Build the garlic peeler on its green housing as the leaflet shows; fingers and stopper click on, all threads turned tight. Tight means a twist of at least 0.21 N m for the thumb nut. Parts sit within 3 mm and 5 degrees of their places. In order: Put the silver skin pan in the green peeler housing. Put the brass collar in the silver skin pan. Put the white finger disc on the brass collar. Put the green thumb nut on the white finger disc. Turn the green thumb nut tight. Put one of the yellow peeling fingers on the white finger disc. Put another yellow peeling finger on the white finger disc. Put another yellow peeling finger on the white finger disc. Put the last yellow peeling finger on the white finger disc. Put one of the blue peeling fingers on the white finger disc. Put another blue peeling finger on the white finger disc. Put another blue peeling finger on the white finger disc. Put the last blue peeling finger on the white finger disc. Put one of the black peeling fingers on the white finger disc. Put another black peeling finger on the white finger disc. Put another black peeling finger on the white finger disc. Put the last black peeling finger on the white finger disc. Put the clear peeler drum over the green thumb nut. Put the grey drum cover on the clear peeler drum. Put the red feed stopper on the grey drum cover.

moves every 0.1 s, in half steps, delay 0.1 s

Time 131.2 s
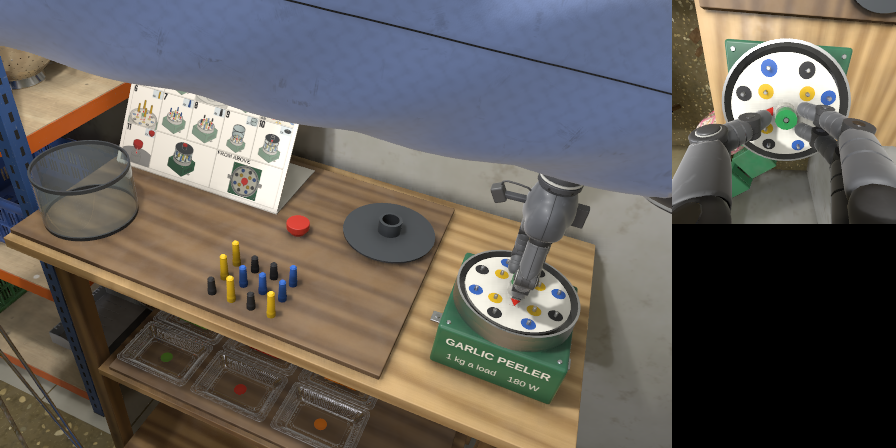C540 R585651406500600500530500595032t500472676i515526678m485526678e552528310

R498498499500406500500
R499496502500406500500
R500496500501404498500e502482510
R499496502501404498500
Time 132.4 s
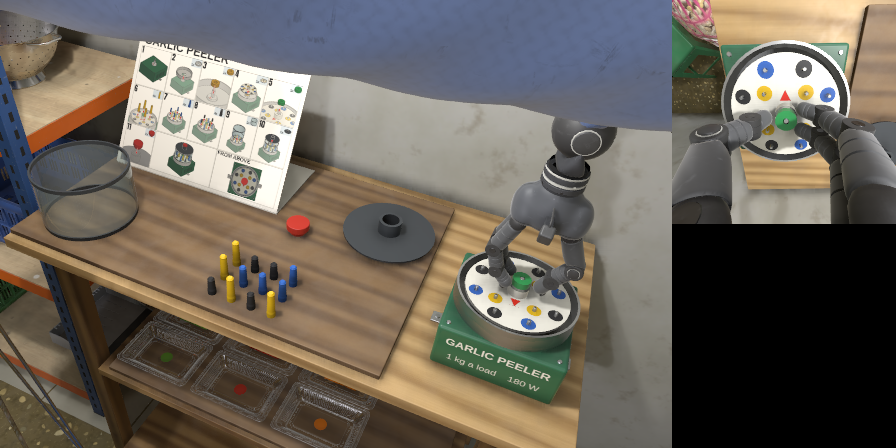C540 R586651406500600500411500546028t500474676i515524678m485525678e553520312

R497496501t500504500i500495500m500496500
Rt500499500i500495500m500496500
Rm500495500
Rt500510497i500493498m500493498
Rt500527488i500481492m500482492
Rt500540477i500470485m500471485
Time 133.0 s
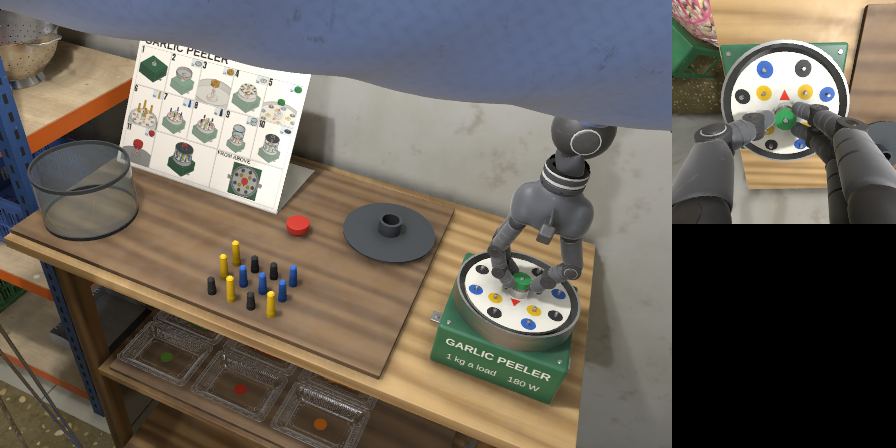C540 R586651406500600500411500546020t500477676i515519678m485520678e553520313

Rt500540476i500469484m500469484
Rt500539477m500469485
Rt500539477i500469485m500468485
Rt500539476i500468484m500468484
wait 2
R496494500501468498500e504490514
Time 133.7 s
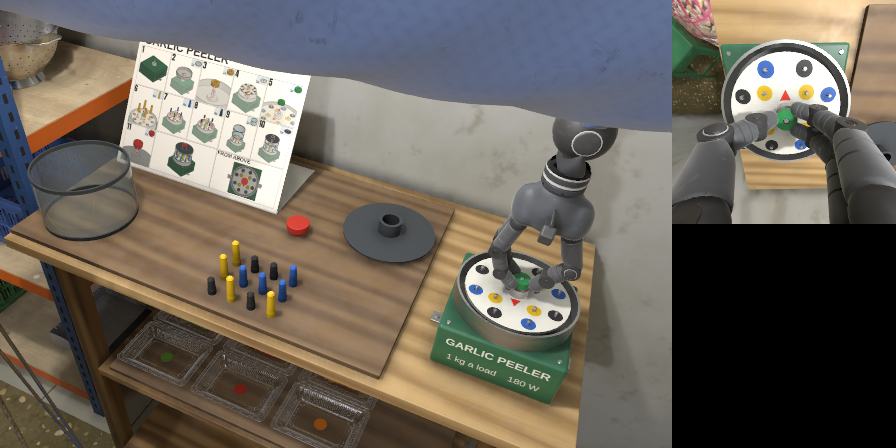C540 R586651406499600500411499546015t500481675i515517677m485519677e553521312

R496494503499434497500
R496494503499422497500
R495494502500420500500
R496494500500418500500
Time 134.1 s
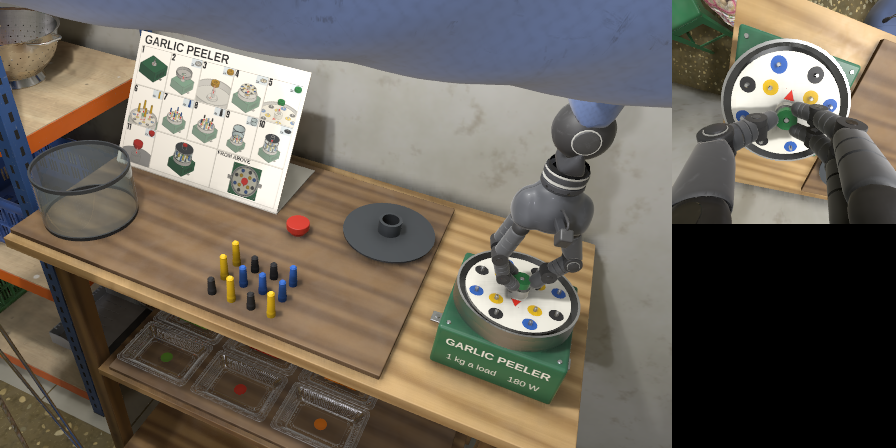C540 R586651406500600500400500510014t500481675i515518678m485518677e553517314

R496494500499424497500e502484517
R494494499499452497500
hold
hold
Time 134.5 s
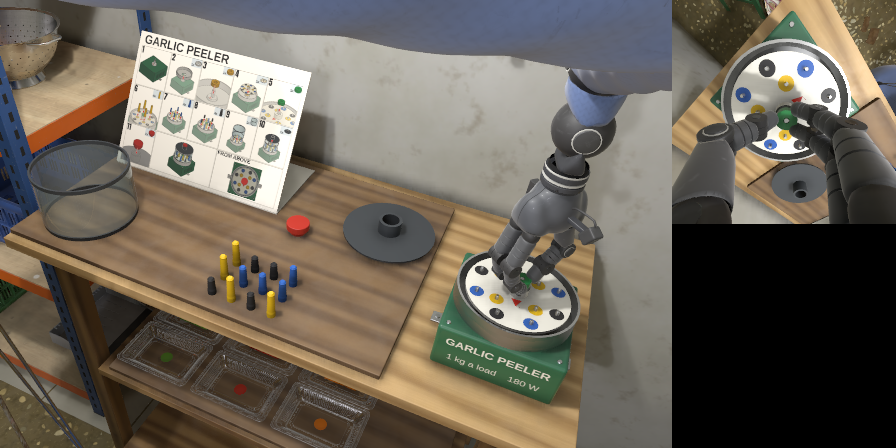C540 R586651407500600500408500460014t500481675i515517677m485518677e553514316

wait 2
Rt500521491i500483493m500484494
Rt500501500i500499500m500499500
Rt500499500i500501500m500501500
Rt500498500i500503500m500503500
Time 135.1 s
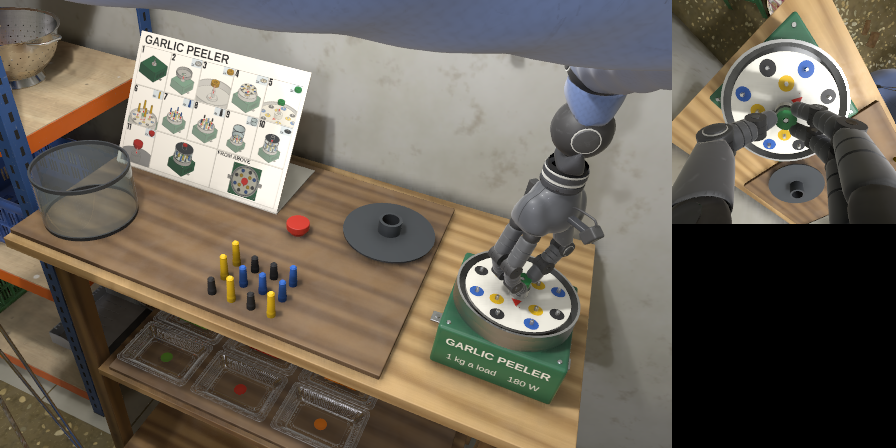C540 R586651407500600500409500459017t500479676i515518678m485519678e553514316

Rt500498499i500504499m500504499
Rt500498499i500504500
Rt500498499i500503500m500503500
hold
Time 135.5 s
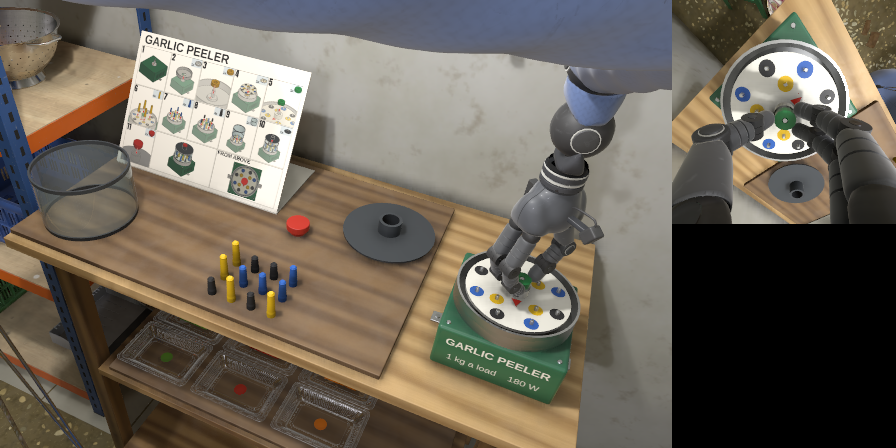C540 R586651406500600500409500459024t500476675i515522677m485522677e553514316

R497496501500482500500i500503500
R497496501500452500500t500499501m500502501
R497496501500448500500t500498501
R497496501500472500500
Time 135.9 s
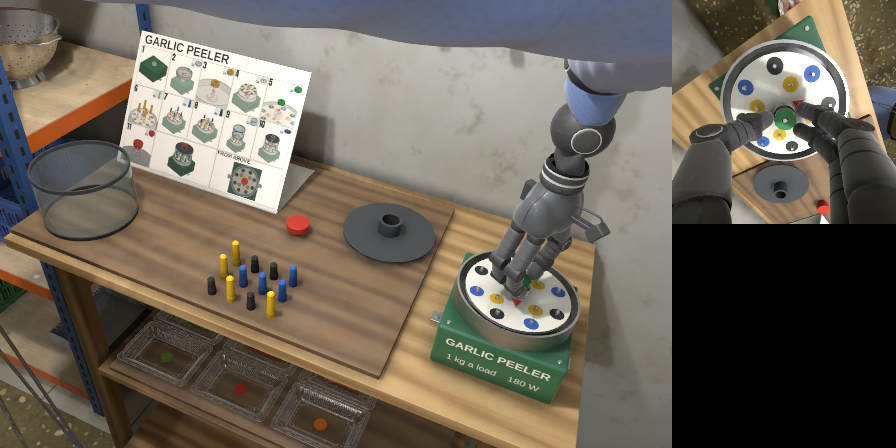C540 R586651406500600500420500440028t500474675i515525678m485524678e553513316

Rt500499501
Ri500501500m500501500
Rt500504500i500496500m500495500
Rt500505500
Rt500505500
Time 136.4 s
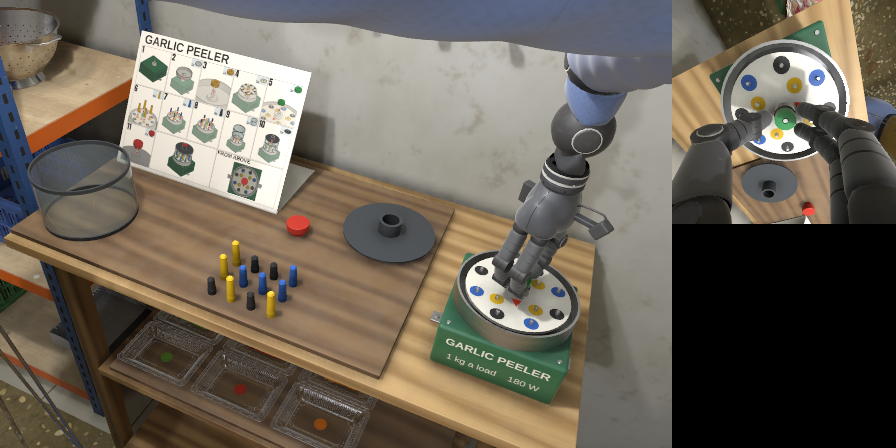C540 R586651407500600500424500435029t500474677i515525678m485525678e553512317

Rt500504500i500496500m500501500
Rt500499500i500496501m500501500
hold
Rt500509497i500495498m500492498
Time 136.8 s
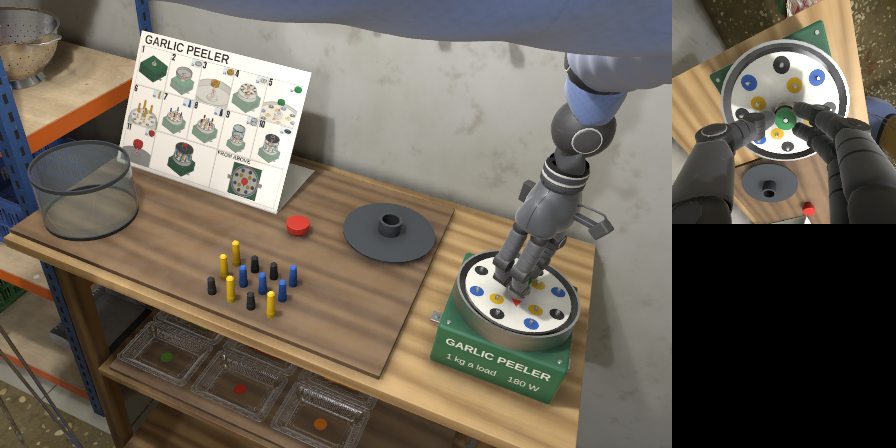C540 R586651407500600500424500435022t500477677i515520678m485523678e553512317

Rt500526489i500483492m500480492
Rt500533484i500477489m500475489
R496496500m500476490
Rt500533482i500476489m500473489
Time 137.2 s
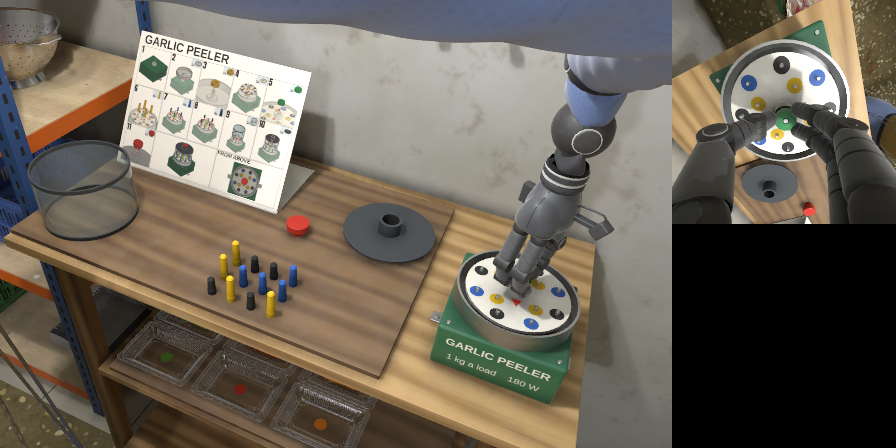C540 R586651407500600500424500435017t500480676i515518677m485520677e553512317

Rt500537479i500473487m500470487
Rt500540476i500470485m500467485
hold
hold
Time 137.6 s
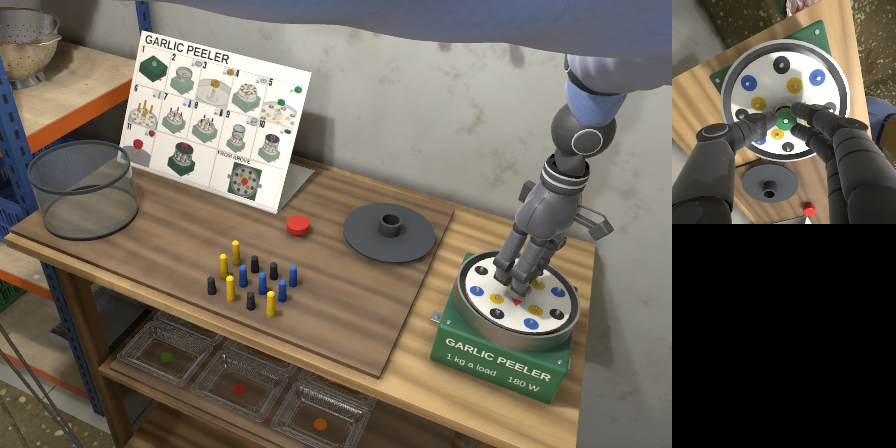C540 R586651407500600500424500435016t500480675i515517677m485519677e553512317

R496494500500524500500
R496494500500550500500e498514499
R496494498501560498500
R496494498501556498500
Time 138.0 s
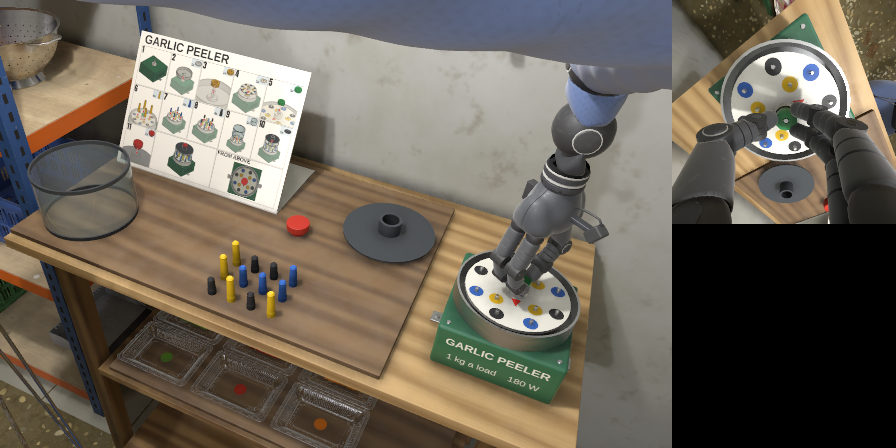C540 R586651407500600500411500455015t500481675i515517677m485518677e553514316

R496494498500534500500
R496494500500512500500t500536480i500474488m500472487
R496494500t500539477i500471486m500469485
Rt500539476i500471485
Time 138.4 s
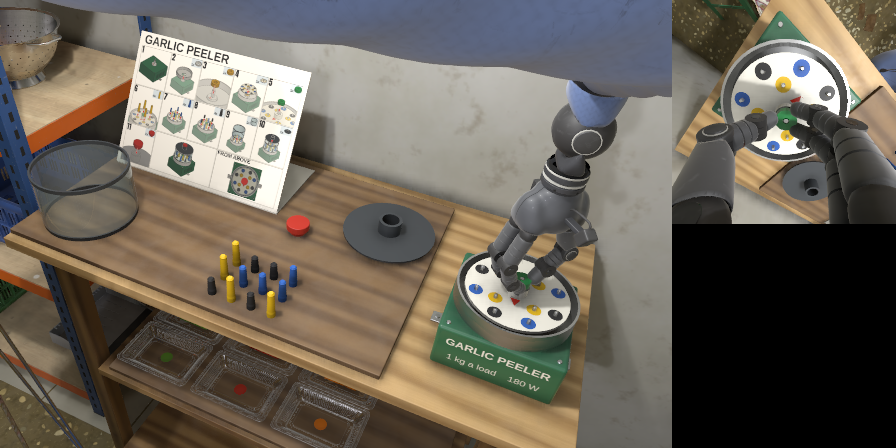C540 R586651406500600500403500474015t500481675i515517677m485518677e553516315

hold
hold
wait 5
R496494500500526500500
R496494498500550500500e501512503
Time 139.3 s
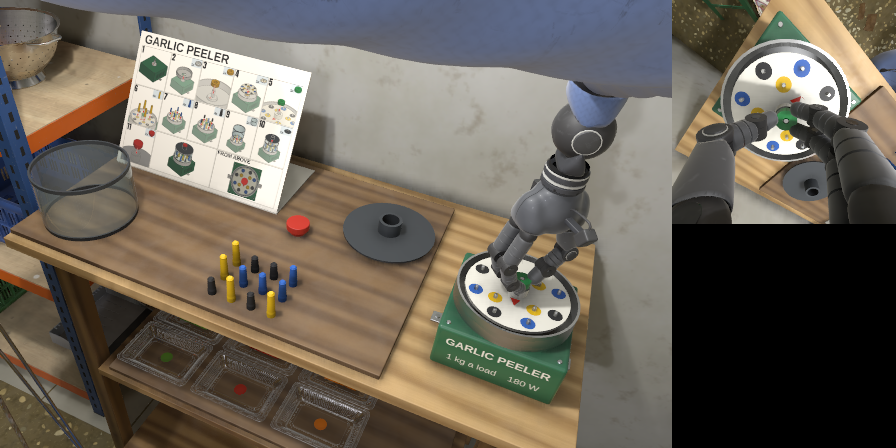C540 R586651406500600500403500476014t500481675i515517677m485518677e553516315

R496494498500560500500
R496494498501556498500
R496494500499536497500t500536480i500474488m500472487
R496494500t500539477i500471486m500469484
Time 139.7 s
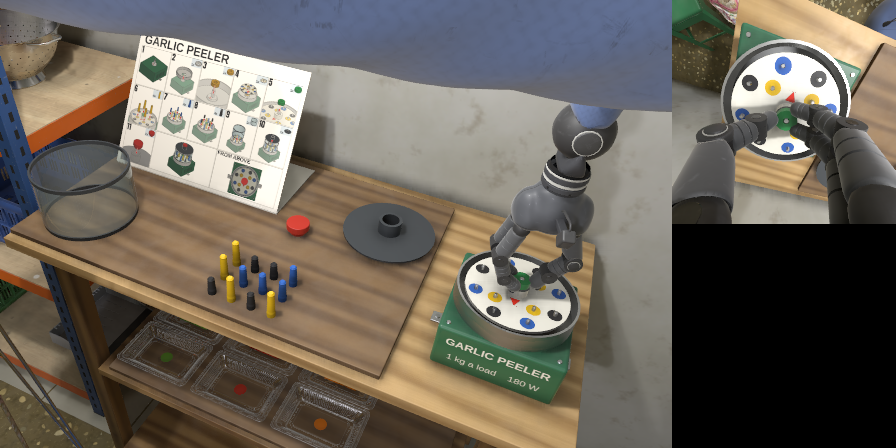C540 R586651406500600500401500517014t500481675i515517677m485519677e553518313

R496494500500502500500
hold
R496494500
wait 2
R496494500500524500500
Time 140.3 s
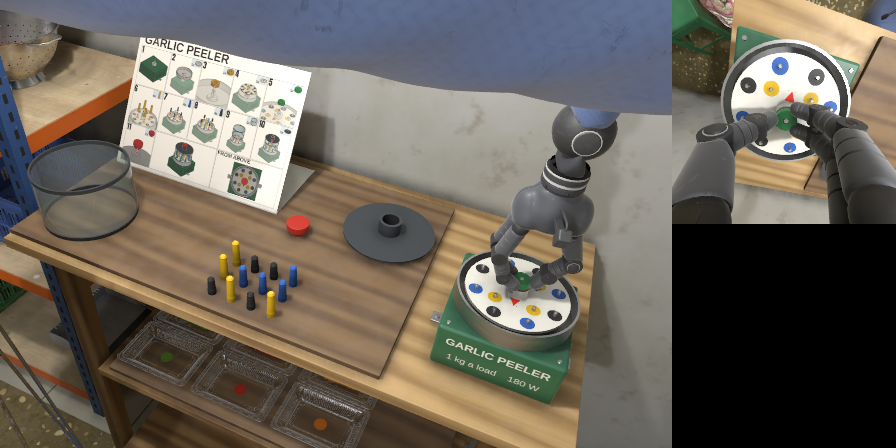C540 R586651406500600500402500519014t500481675i515517677m485519677e553518313

R496494500500550500500
R496494500500558500500e499514502
R496494500500556500500
R496494500498536499500
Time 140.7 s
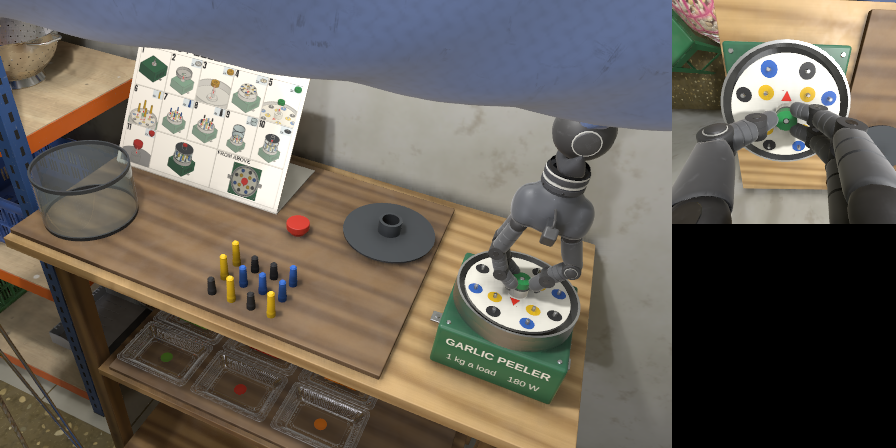C540 R586651406499600500411499546014t500481675i515517677m485519677e553520312

hold
hold
hold
hold
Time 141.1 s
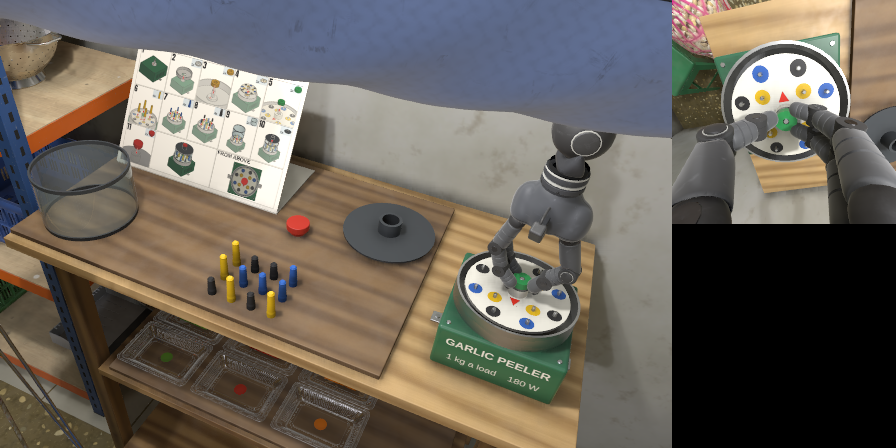C540 R586651406499600500420500560014t500481675i515516677m485519677e553521312

R497494501501526498500i500473487m500467484
R497494501501552498500
R497494501498560499500e499512506
R497494501498556499500
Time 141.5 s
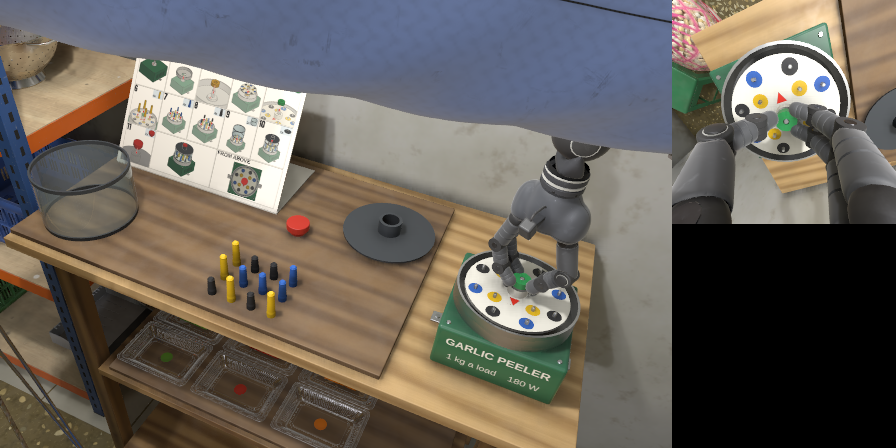C540 R586651405500600501436499577014t500481675i515515677m485520677e552523311

R496494503500538500500
R499494502
hold
hold
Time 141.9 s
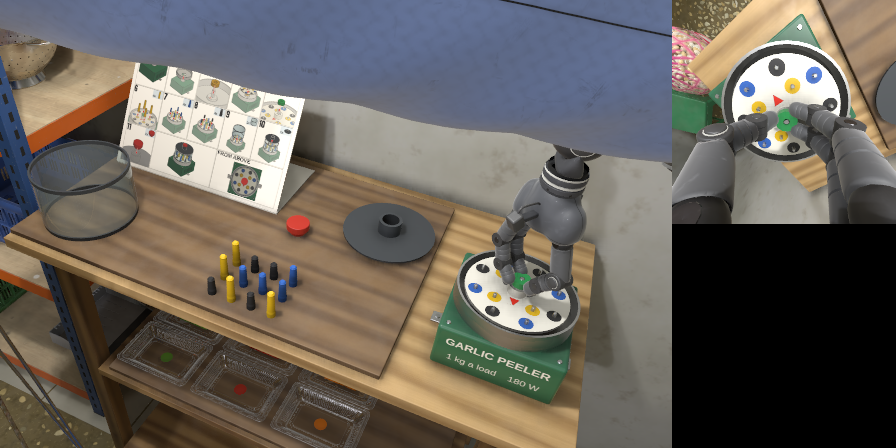C540 R585651405499600500453499588014t500481675i515515677m485520677e552524311

Ri500474487m500466483
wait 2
R499494502498526499500
R497494501500552500500
R497494501500560500500e499510502
R499494502500558500500
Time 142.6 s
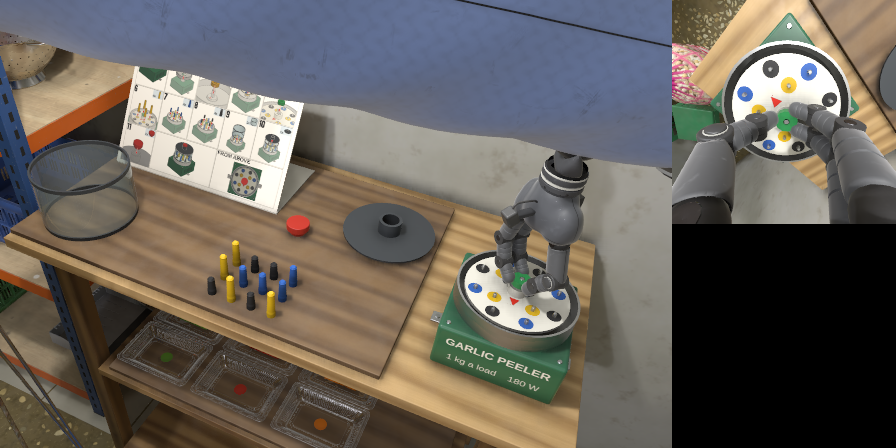C540 R585651405499600500470500595014t500481675i515515677m485520677e552525310

R499494502500538500500
hold
hold
hold
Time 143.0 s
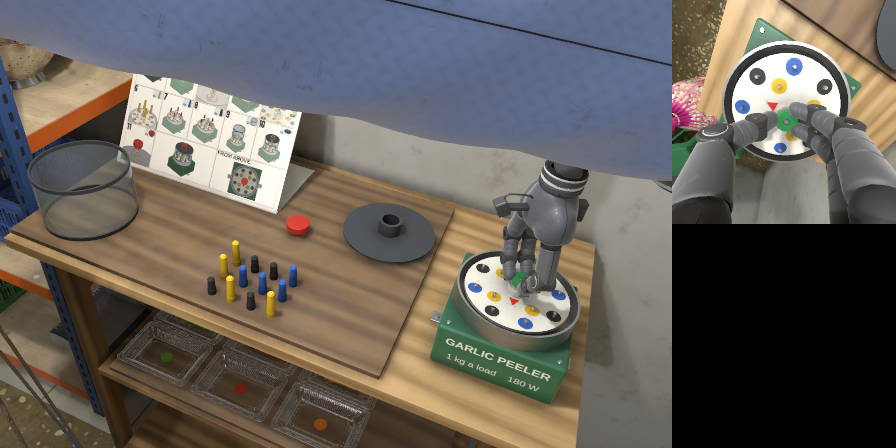C540 R585651406499600501496499600014t500481675i515515677m485520677e552526310

hold
R500494500498528499500
R499494502498552499500t500538477i500475488m500465482
R499494502498562499500
R500494500500560500500
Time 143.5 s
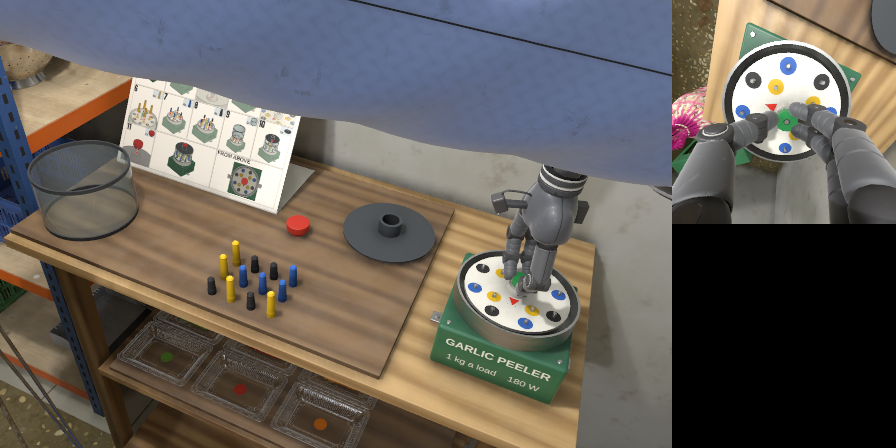C540 R585651406500600500514500599014t500481675i515515677m485520677e552527310

R500494500500538500500
hold
hold
hold
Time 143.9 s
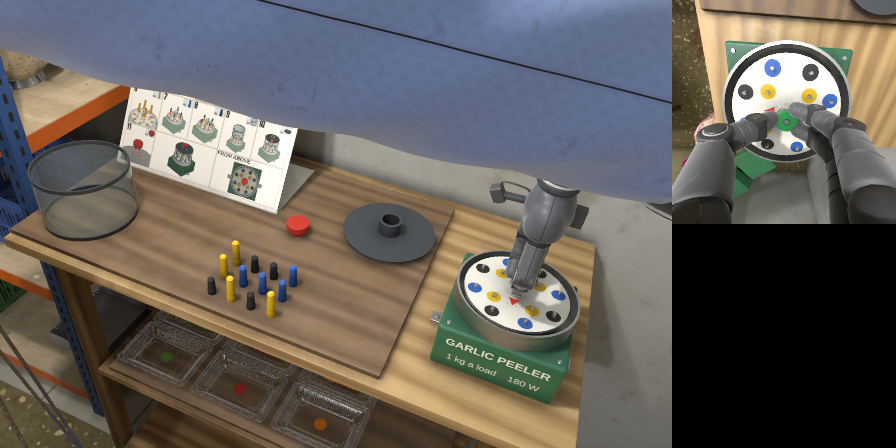C540 R585651406499600500539500592014t500481675i515515677m485520677e551529310

hold
R500494500501530498500e501498503
R500494500500556500500
R500494500500564500500
R501494498498558499500
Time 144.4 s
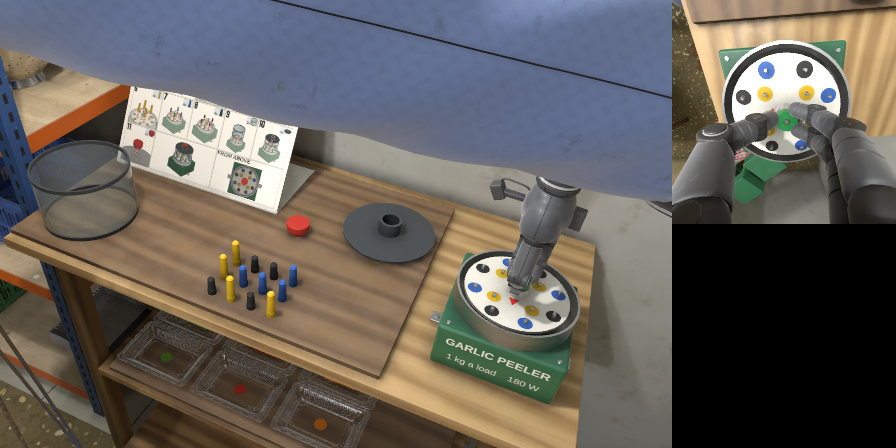C540 R585651406500600501556500583014t500481675i515515677m485520677e551529309

R501494498498538499500
Ri500478489m500462480
R504494493500506500500i500481490
R504494493
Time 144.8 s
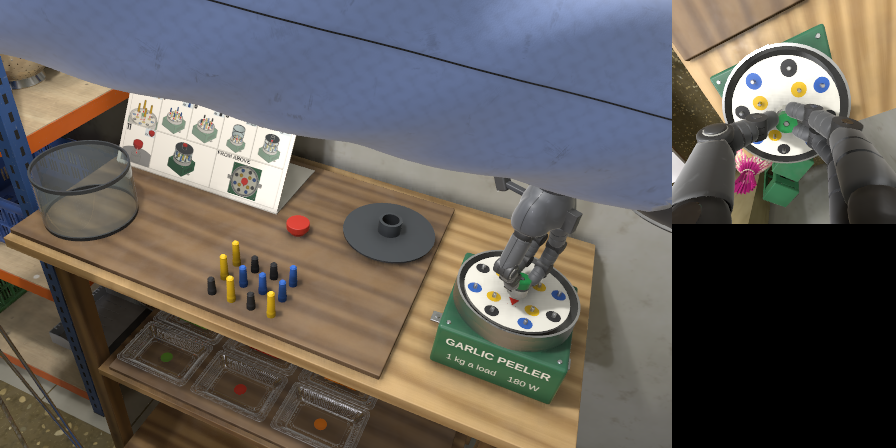C540 R584651407500600500576500565012t500482675i515511676m485522677e551531310

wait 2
Rt500520491i500491496m500479492
Rt500499500i500499500m500499500
Rt500499500i500501500m500501500
Rt500498500i500502500m500502500
Rt500498500i500504500m500503500
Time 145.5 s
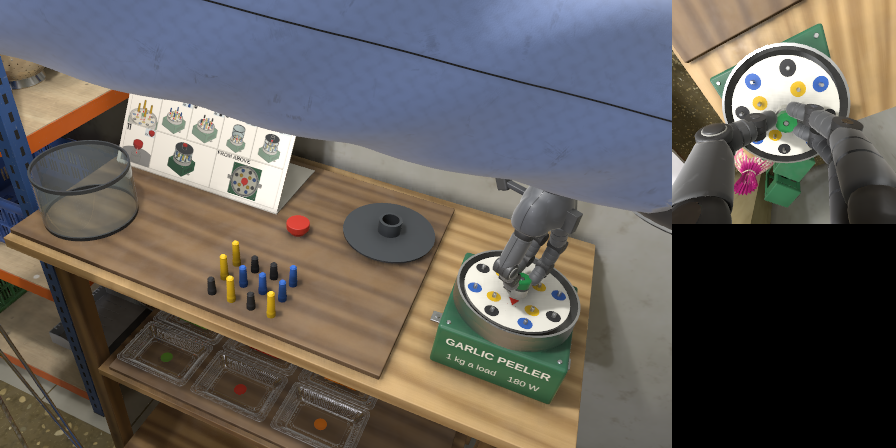C540 R584651407500600500577500564016t500479675i515512677m485524678e551531309

Rt500495500i500511500m500505500
Rt500493501i500515501
Rt500494501i500515501m500501500
Rt500497501i500512501
